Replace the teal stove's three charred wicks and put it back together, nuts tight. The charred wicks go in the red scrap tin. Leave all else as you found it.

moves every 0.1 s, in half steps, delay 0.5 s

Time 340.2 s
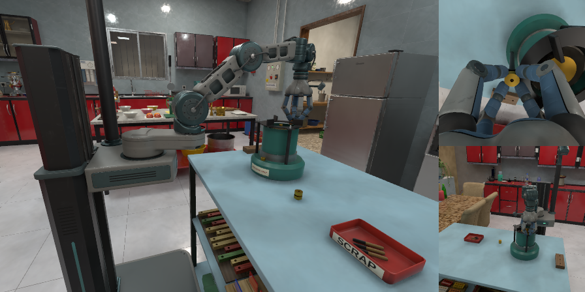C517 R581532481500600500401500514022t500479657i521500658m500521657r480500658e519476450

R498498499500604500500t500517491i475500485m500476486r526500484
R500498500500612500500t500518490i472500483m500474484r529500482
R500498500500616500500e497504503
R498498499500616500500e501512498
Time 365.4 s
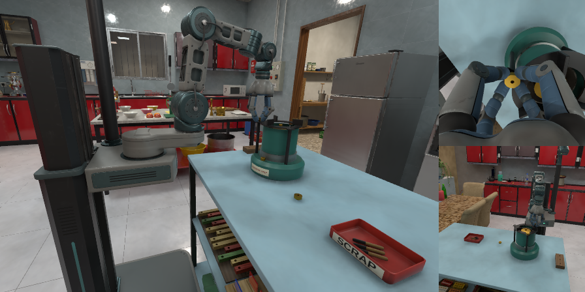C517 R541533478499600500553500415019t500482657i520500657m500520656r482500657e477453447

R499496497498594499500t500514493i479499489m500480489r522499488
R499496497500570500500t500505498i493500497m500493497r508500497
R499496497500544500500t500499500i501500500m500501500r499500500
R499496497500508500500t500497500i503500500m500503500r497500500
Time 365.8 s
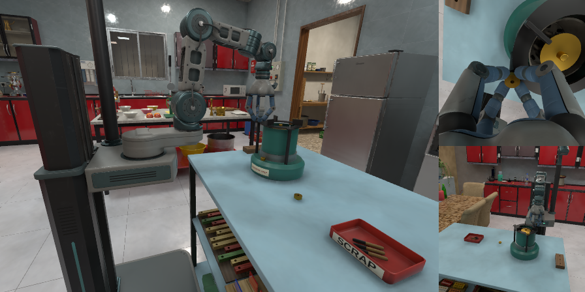C517 R541533478500600500474500403019t500482657i520500657m500520656r482500657e475453451

R499496497500474500500t500496499i505500499m500505499r495500499
R498498499500440500500t500494499i506500499m500507500r493500499
R500500500500416500500t500494500i504500500m500504501
R499500502500398500500t500497501i502500501r497500500
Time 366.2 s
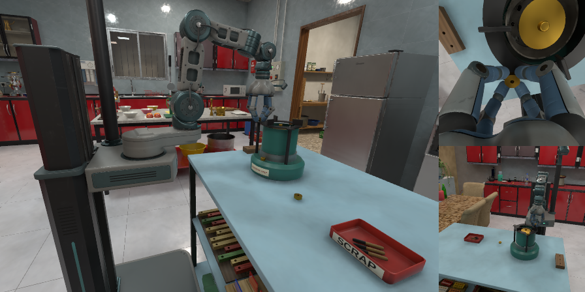C517 R541532478500600500429500429021t500480658i521500657m500521657r480500658e474453454

R500500500500388500500e511500474
R500500500500386500500
R501500498500386500500
R500500500500384500500
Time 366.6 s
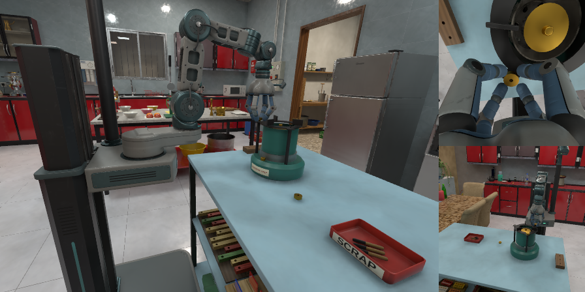C517 R541532478500600500459500409034t500474657i526500656m500527657r474500657e474453452

R500500500500384500500
R500500500500384500500
R500500500500384500500
R500500500500386500500
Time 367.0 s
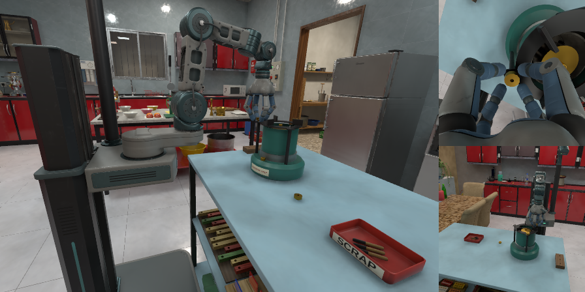C517 R541532478500600500537500407035t500473658i527500657m500527657r473500657e476453448

R501500498499386502500
R500500500499384502500
R500500500500384500500
R500500500500386500500
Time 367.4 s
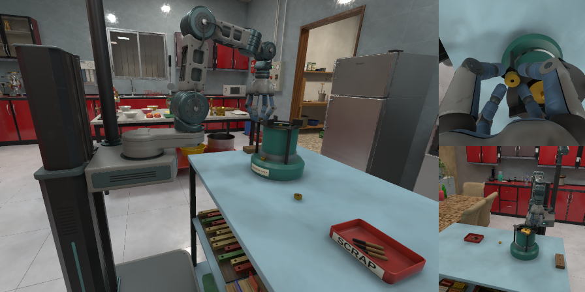C517 R541532478500600500594499465035t500473658i527500657m500527657r473500657e478453444

R500498500500386500500
R500500500500384500500
R500500500500384500500
R500500500500386500500
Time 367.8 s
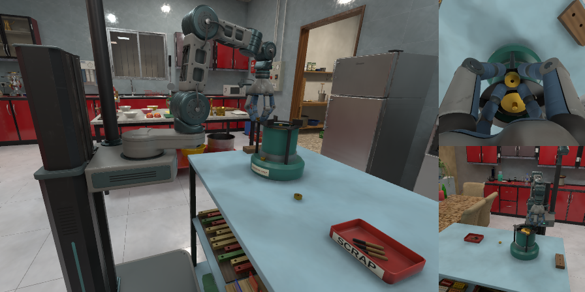C517 R541532478500600500589500545035t500473658i527500657m500527657r473500657e480453441

R500500500500386500500
R500500500500384500500
R500500500500384500500
R500500500500384500500
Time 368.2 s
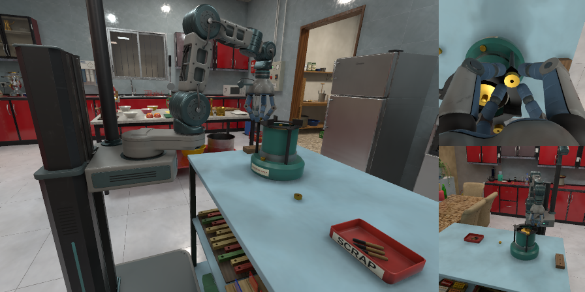C517 R541532478500600500527500596035t500473658i527500657m500527657r473500657e481454438

R500498500500386500500
R500498500500396500500
R500500500500408500500t500506500i495500500m500495500r504500501
R500500500500430500500
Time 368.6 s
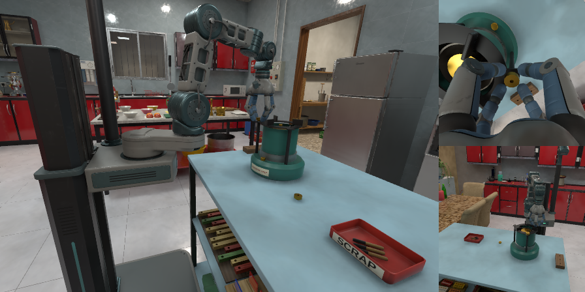C517 R541532478500600500447500585035t500473658i527500657m500527657r473500657e483454436

R500500500500454500500t500506500i495500500m500495500r504500500
R500500500500478500500t500506500i495500500m500495500r506500500
Rt500501500i495500500m500495500r506500500
Rt500500499i495500500m500499500r505500500
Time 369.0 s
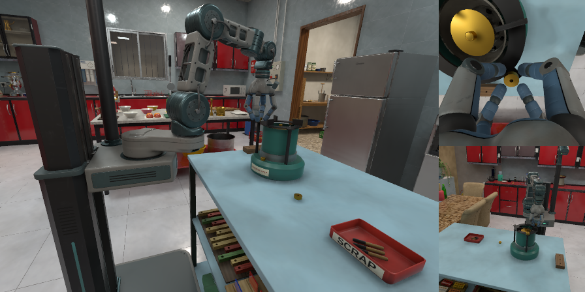C517 R541532478500600500404500526032t500474658i526500658m500526657r474500657e484455435

Rt500507497i493500497m500493497r506500497
Rt500515493i483500490m500482490r517500490
R498502499500508500500t500520490i474500484m500474485r525500484
R498500499500524500500i475500485
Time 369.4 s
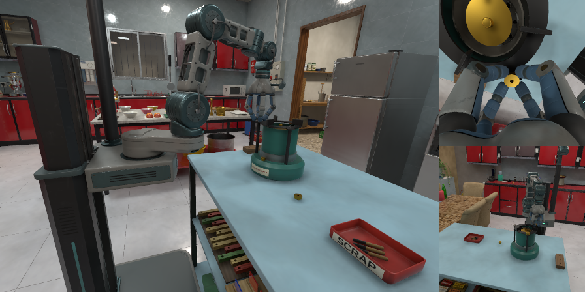C517 R541532478500600500400500505022t500479659i521500658m500521658r479500658e484455435

R498500499500548500500t500519490i475500485m500474485r525500485
R500500500500572500500t500520489i472500483m500472483r528500483
R500500500500594500500
R500500500500608500500e499500502
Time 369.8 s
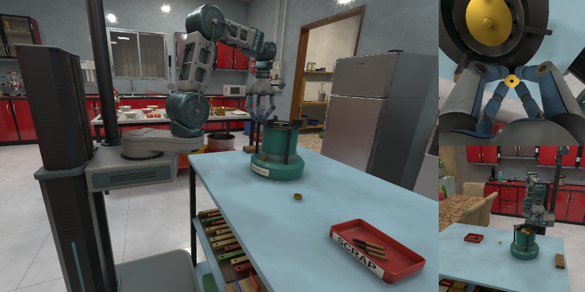C517 R541532478500600500400500507019t500481657i519500657m500519657r480500657e484455435

R500500500500614500500
R500500500500616500500
R499500502500616500500
R500500500500614500500
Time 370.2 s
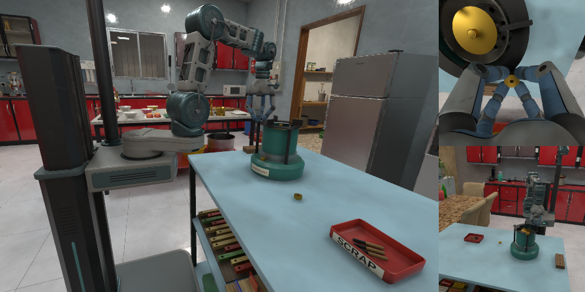C517 R541532478500600500415500552019t500481657i519500657m500519657r481500657e483454436

R500500500500614500500
R500500500500616500500
R500498500500616500500
R500498500500616500500
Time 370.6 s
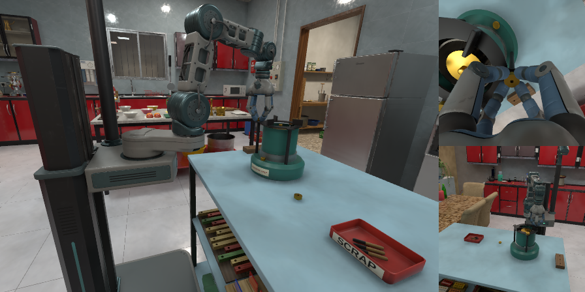C517 R541532478500600500480500598019t500481657i519500657m500519657r481500657e483454437

R500500500500616500500
R500500500500616500500
R500498500500616500500
R500498500500616500500
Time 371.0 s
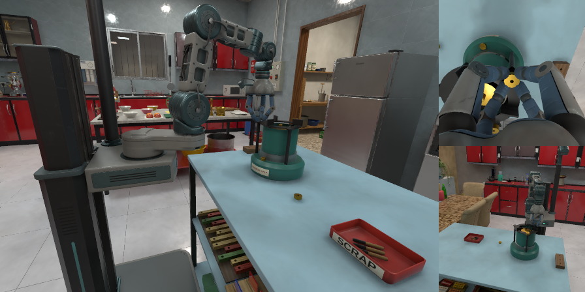C517 R541532478500600500558500581019t500481657i519500657m500519657r481500657e481454439

R500498500500614500500
R500498500500614500500
R498498499500616500500
R498498499500616500500e492500512
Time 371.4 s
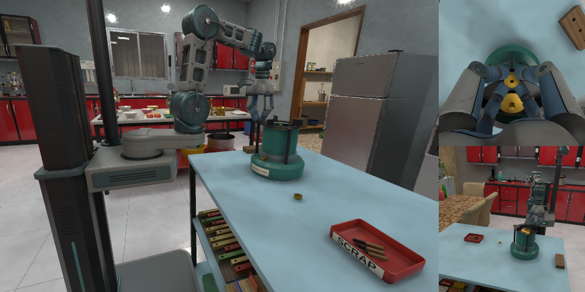C517 R541532478500600500599500512019t500481657i519500657m500519657r481500657e479453442

R498498499500616500500
R498498499500614500500
R498498499500616500500
R498498499500616500500
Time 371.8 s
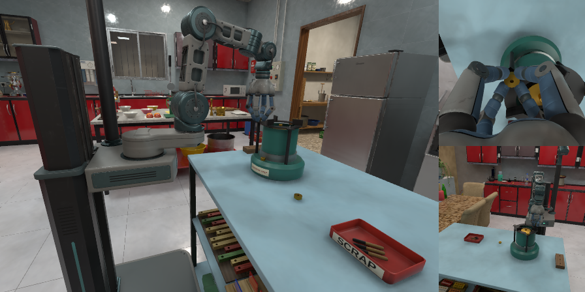C517 R541532478500600500576500435019t500481657i519500657m500519657r481500657e477453446

R498498499500610500500
R498498499500600500500
R498498499500582500500t500510495i485500492m500485492r515500492
R498498499500558500500t500501500i501500500m500501500r501500500
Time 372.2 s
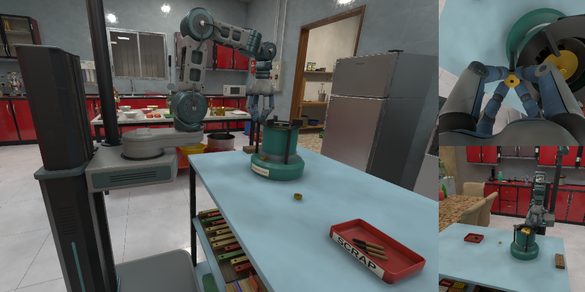C517 R541532478500600500504500400019t500481657i519500657m500519657r481500657e476453450

R498498499500524500500t500498500i502500500m500502500r498500500
R498498499498490499500t500496500i504500500m500504500r496500500
R500500500497456501500t500494499i506500499m500506499r494500499
R500500500499428502500t500494500i506500500m500505500r494500500
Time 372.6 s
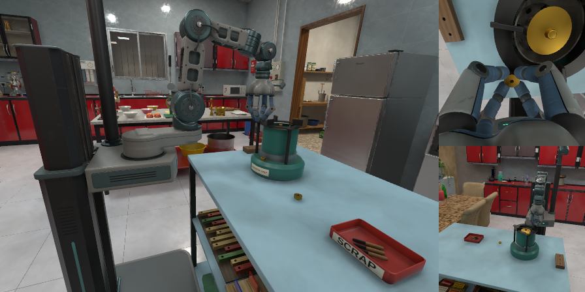C517 R541532478500600501437501422019t500481657i519500657m500519657r481500657e474453453

R500500500500406500500t500496500i504500500r497500500
R500500500500392500500t500499500e508498473
R500500500500386500500
R501500498502386501500
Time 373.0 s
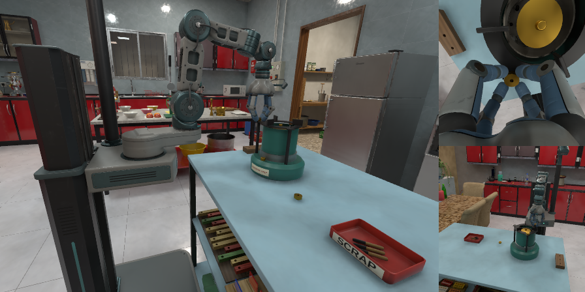C517 R540532478500600500439500421028t500476657i523500657m500523657r477500657e474453454

R500500500502386501500
R499500502500384500500
R500500500500384500500
R501500498500386500500
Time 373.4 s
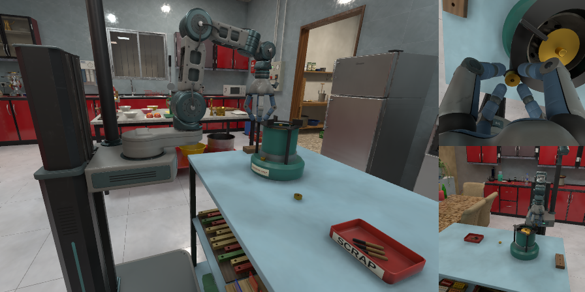C517 R541532478500600499508499400034t500473657i527500657m500526657r473500657e476453449

R501500498500386500500
R500500500500384500500
R500500500499384502500
R500500500499384502500
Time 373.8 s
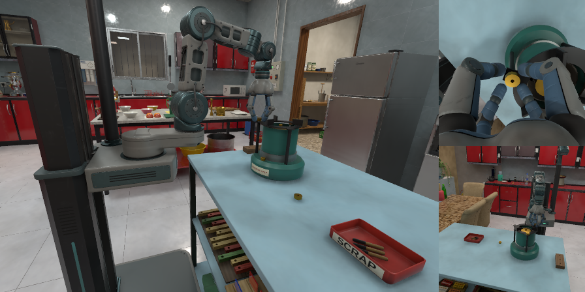C517 R541532478500600500579500438034t500473657i527500657m500526657r473500657e477453445

R500500500500386500500
R500500500500386500500
R500498500500386500500
R500500500500384500500
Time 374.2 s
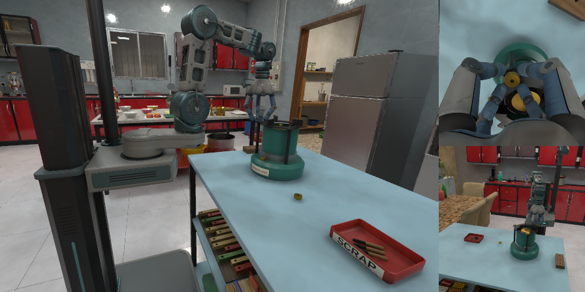C517 R541532478500600500599500516034t500473657i527500657m500526657r473500657e479453442

R500500500500384500500
R500500500500384500500
R500500500500386500500
R500500500500386500500
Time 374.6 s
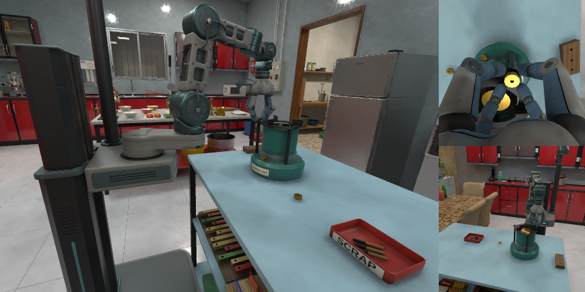C517 R541532478500600500556500583034t500473657i527500657m500526657r473500657e481454439

R500500500500384500500
R500500500500384500500
R500500500500390500500
R500500500500400500500
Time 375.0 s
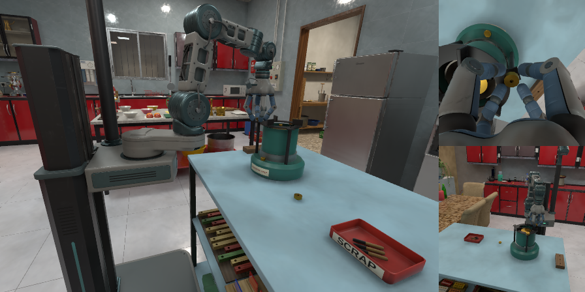C517 R541532478500600500476500597034t500473657i527500657m500526657r473500657e482454437

R500500500500418500500t500505500i496500500m500496500r504500500
R500500500500442500500
R500500500500468500500i496500500m500495500r504500500
R500500500t500505500i495500500m500495500r504500500
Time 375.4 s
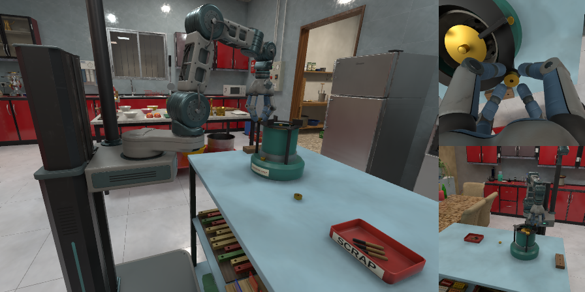C517 R541532478500600500413500549034t500473657i527500657m500526657r473500657e484455435

R500500500500498500500m500496500r504500500
Rt500499500i495500500m500495500r504500500
Rt500502499i499500499m500498499r501500499
R500500500500502500500t500509496i488500494m500488494r511500494
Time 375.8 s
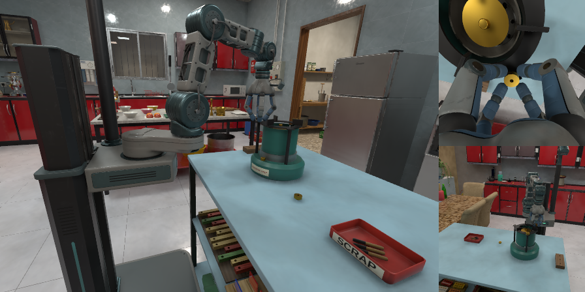C517 R541532478500600500400500507026t500477657i524500657m500523657r477500657e484455435

R500500500500516500500t500517492i478500488m500478487r522500488
R498500499500534500500t500520489i471500483m500471482r528500483
R498500499500560500500
R498498499500582500500i473500484
R498498499500602500500
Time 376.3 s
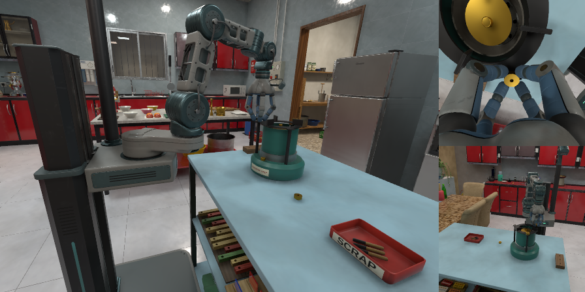C517 R541532478500600500400500506022t500479657i521500657m500520658r480500657e484455435

R498498499500612500500e497500501
R498498499500614500500
R498498499500614500500
R498498499500616500500
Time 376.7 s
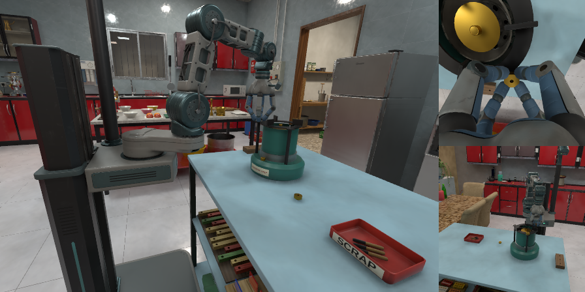C517 R541532478500600500410500544019t500481657i519500657m500519657r481500656e484455435

R498498499500616500500
R498498499500616500500
R498498499500616500500
R498498499500616500500
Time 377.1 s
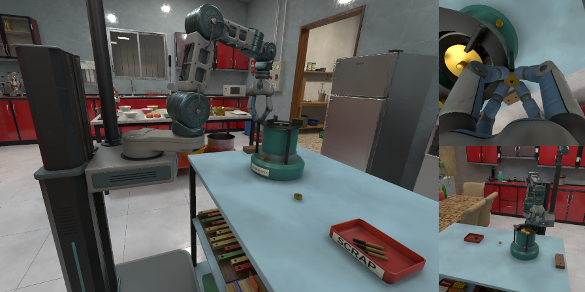C517 R541532478500600500469500595019t500481657i519500657m500519657r481500656e483454436

R498498499500616500500
R498498499499616502500
R498498499500614500500
R498498499500614500500
